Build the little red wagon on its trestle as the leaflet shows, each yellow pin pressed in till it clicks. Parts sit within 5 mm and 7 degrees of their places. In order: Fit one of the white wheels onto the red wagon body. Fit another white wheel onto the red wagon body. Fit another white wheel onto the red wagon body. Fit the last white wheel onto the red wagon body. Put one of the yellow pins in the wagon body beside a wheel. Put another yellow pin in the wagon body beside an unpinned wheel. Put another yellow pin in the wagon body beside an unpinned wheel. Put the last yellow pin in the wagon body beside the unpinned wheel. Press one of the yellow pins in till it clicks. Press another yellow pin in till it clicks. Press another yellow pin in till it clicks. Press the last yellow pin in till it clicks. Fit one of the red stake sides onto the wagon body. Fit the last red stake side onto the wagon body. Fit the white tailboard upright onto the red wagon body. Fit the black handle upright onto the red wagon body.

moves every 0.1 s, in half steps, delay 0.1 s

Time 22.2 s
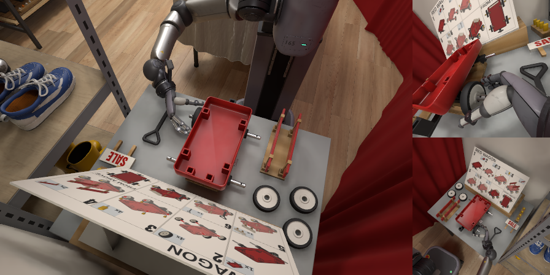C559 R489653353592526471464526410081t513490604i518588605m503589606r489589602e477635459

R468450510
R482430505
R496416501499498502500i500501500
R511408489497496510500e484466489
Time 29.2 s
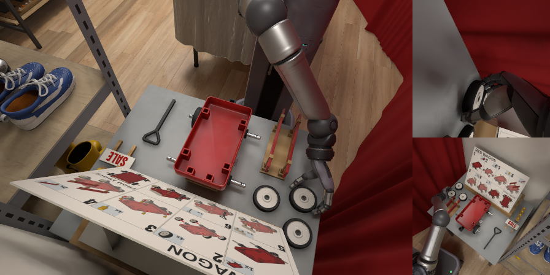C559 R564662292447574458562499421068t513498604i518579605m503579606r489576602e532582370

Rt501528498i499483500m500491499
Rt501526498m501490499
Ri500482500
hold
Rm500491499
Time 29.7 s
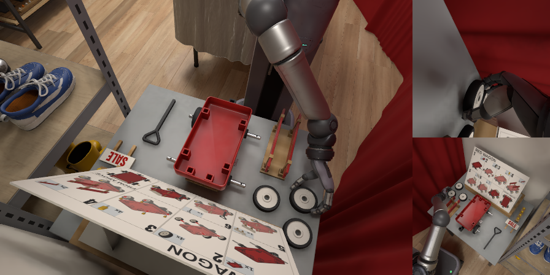C559 R564662292447574458562499421065t513501605i518578605m503579605r489574602e532582370

hold
hold
R500494500
R500486500
R499470502
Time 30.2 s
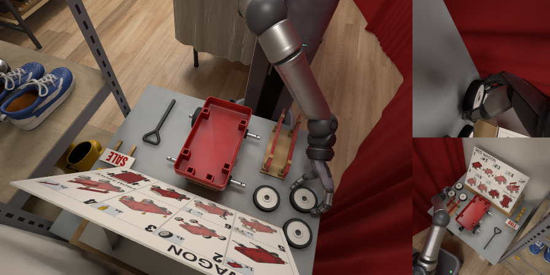C559 R564662292447574458562499421065t513501605i518578606m503579605r489574602e532582370

R499452504501500498500
R496426505501502496500
R492404506502504492500e478446533
R483394510501506488500
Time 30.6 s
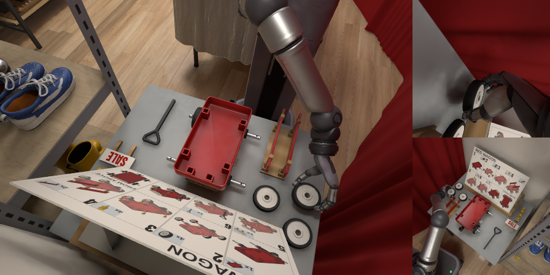C559 R564653292448575459561499421065t513501605i518578606m503579605r489574602e531577373

R473398515503510480500
R461418522504514472500
R453442526506518464500
R446460529505520460500
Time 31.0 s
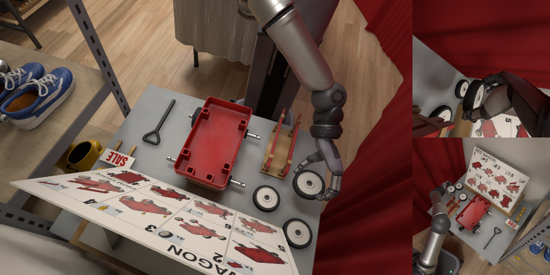C559 R559638295455582463556493417065t513501605i518578606m503579605r489574602e524568380

R442470529506522458500
R441474531506522458500
R441476533506522458500
R441478533506522458500
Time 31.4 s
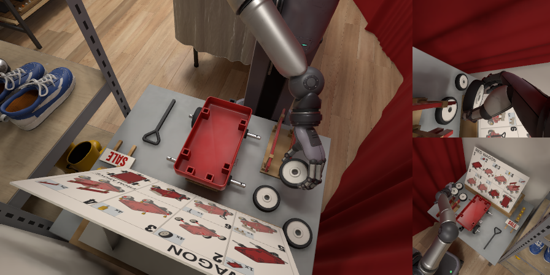C559 R550633300473592471542484411065t513501605i518578606m503579605r489574602e511565387

R441478533506522456500
R441478531508520457500t502526499i499483500
R441478531508520457500
R441480531507522458500
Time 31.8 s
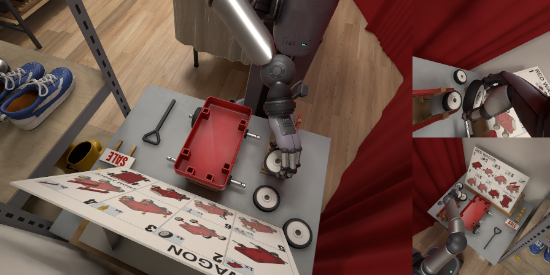C559 R540630306494597477526479406065t513501605i518578606m503578605r489574602e499567395

R441480531506522458500
R441480533506522458500
R441480533506522458500
R441482533506522456500
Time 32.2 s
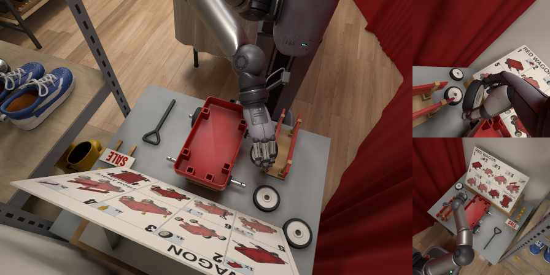C559 R531626311515597479508478403065t513501605i518578605m503578605r489574602e488571405

R443486534506520456500
R443490532506520456500
R443498534507520458500
R441506533507522458500
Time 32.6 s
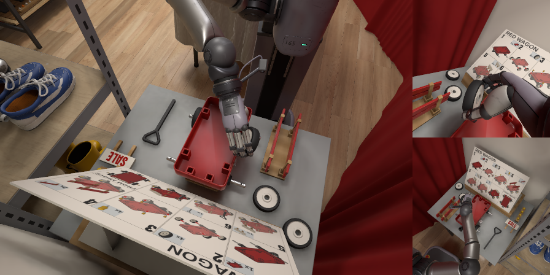C559 R521624316537591479491482402065t513501605i518578605m503578605r489574602e478579415

R441514533507522458500
R443522534506522458500
R443528532506522458500
R448532531505520460500
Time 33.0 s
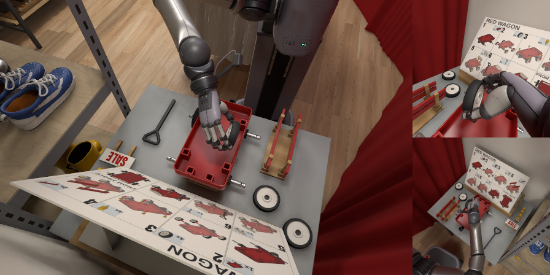C559 R511627322556580477475490404065t513501605i518578605m503578605r489574602e472589425

R453532528506518464500
R465526521506512472500
R477520514503508482500
hold
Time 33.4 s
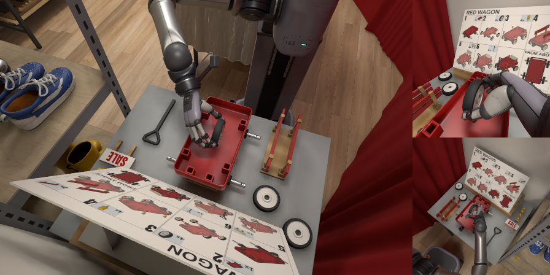C559 R504631326568568473465499407065t513501605i518578605m503578605r489574602e469599433

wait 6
R502498499
hold
hold
hold
R502500501
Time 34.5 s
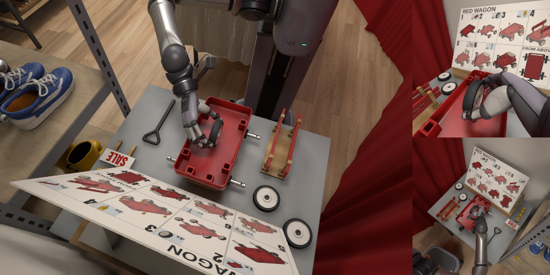C559 R503632326569567473463500407065t513501605i518578605m503578605r489574602e468601434

R502502501501502498500t500526499m500491500
R501506502499502498500
R501510502
R501512502499500498500
R502510501
